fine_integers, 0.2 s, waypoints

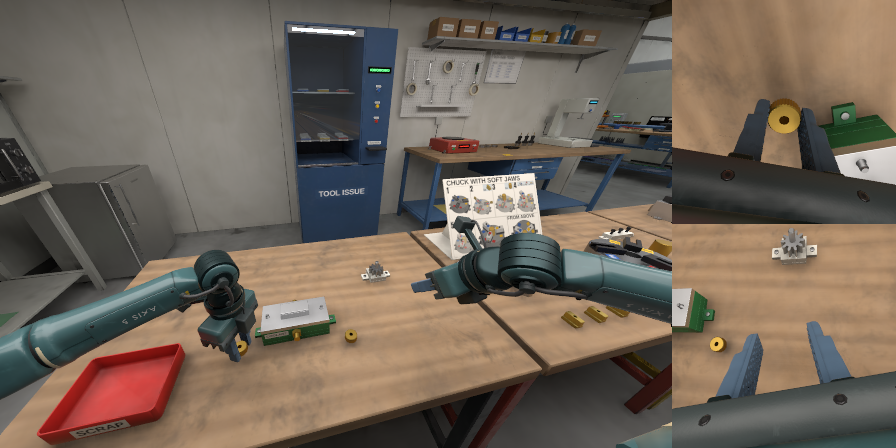R 436 -286 170, 65 15 -74, 22 -98 0, 44. L 463 120 41, -1 0 -100, 89 -45 -1, 28. Base. Camera 119 -19 506, 87 -19 -46, -21 -98 0
43628,-28622,17003,-28385,-3115,-10939,4360,46272,12027,4133,-26728,-16418,207,2835,0,0,0

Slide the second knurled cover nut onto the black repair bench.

43626,-28653,17017,-28408,-3209,-10899,4360,45846,12422,2833,-27737,-14631,202,32,6,-2,0
